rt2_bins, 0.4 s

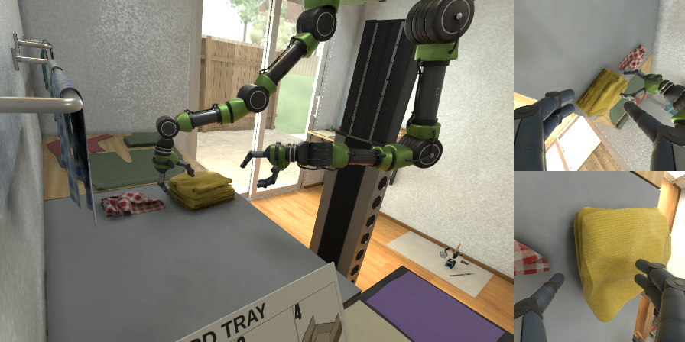R 581 -336 918, -50 -8 -87, -85 -14 50, 100, tips 0 -59 146, 12 58 146, -12 58 147. L 432 -60 1042, 34 -60 -72, 60 -45 66, 69, tips 0 44 145, 12 -42 147, -12 -43 146. Base. Camera 959 606 1382, -59 -72 -36, -80 59 12

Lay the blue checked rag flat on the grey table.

0 133 129 154 132 108 132 51 128 128 128 128 128 128 128 128 128 128 128 128 128 128 128 115 128 128 128 128 128 128 128 128 128 128 128 128
